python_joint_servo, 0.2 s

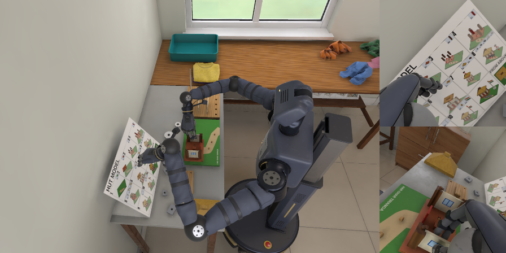R joints 77 33 -77 83 117 -80 -54, 495 -76 91, -21 1 -98, -22 97 5, 12, tips 14 33 125, 24 60 125, 6 60 125, -10 42 58, -22 41 53. L joints 76 48 -49 106 59 -97 44, 574 243 243, 0 0 -100, -100 0 0, 96, tips 15 12 123, 21 -106 124, 4 -106 125, -13 -107 122, -28 -104 102. Torso joints 575. Base. Camera 201 717 1187, 24 -59 -77, -94 -33 -4
right.servo_j([1.340, 0.584, -1.341, 1.444, 2.046, -1.390, -0.938])
right.gripper.move(0.012)
right.move_thumb(0.014, 0.033, 0.125)
right.move_index(0.024, 0.060, 0.125)
right.move_middle(0.006, 0.060, 0.125)
right.move_ring(-0.010, 0.042, 0.058)
right.move_little(-0.022, 0.041, 0.053)
left.servo_j([1.331, 0.831, -0.849, 1.842, 1.036, -1.701, 0.764])
left.gripper.move(0.096)
left.move_thumb(0.015, 0.012, 0.123)
left.move_index(0.021, -0.106, 0.124)
left.move_middle(0.004, -0.106, 0.125)
left.move_ring(-0.013, -0.107, 0.122)
left.move_little(-0.028, -0.104, 0.102)
torso.move(0.575)
base.move(0.000, 0.000, 0.000)

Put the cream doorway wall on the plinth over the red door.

right.gripper.move(0.013)
right.move_thumb(0.014, 0.032, 0.125)
right.move_middle(0.006, 0.061, 0.125)
right.move_ring(-0.010, 0.042, 0.060)
right.move_little(-0.021, 0.039, 0.058)
